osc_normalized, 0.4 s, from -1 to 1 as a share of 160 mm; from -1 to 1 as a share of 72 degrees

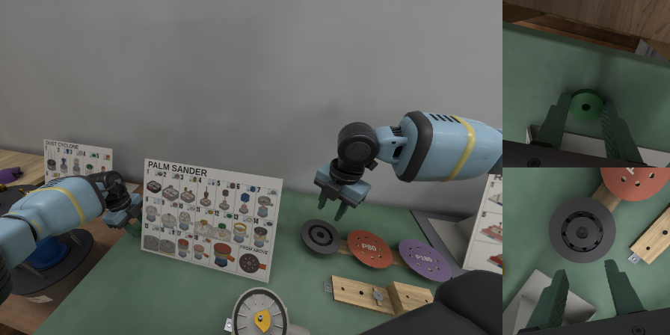R 418 -321 181, 0 -1 -100, -93 -38 0, 40. L 640 251 16, -9 -14 -99, 87 -49 -1, 34. Base. Head -16 36. Camera 168 -24 565, 77 -22 -59, -28 -96 0

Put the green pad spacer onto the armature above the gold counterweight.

[0.000, 0.000, 0.000, 0.000, 0.000, 0.000, 0.26, 0.000, -0.004, 0.343, 0.000, 0.002, -0.007, 0.60, 0.000, 0.000, 0.000, 0.000, 0.000]
